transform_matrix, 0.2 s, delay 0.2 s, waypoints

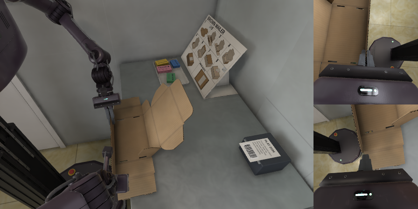R 313 -196 844, 4 43 -90, 99 -11 -1, 0. L 304 79 835, 3 -57 -82, -100 -1 -3, 3. Base. Camera 417 -467 1456, 12 70 -71, 98 -19 -2
right matrix: 0.103 0.994 0.043 0.313 0.895 -0.111 0.433 -0.196 0.435 -0.006 -0.901 0.844; gripper: 0.000
left matrix: -0.013 -0.999 0.032 0.304 -0.821 -0.008 -0.571 0.079 0.570 -0.034 -0.821 0.835; gripper: 0.003
base: 0.000 0.000 0.000

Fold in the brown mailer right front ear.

right matrix: 0.100 0.994 0.042 0.298 0.895 -0.108 0.433 -0.163 0.435 -0.006 -0.901 0.841
left matrix: -0.011 -0.999 0.034 0.304 -0.818 -0.010 -0.576 0.079 0.576 -0.034 -0.817 0.833; gripper: 0.000
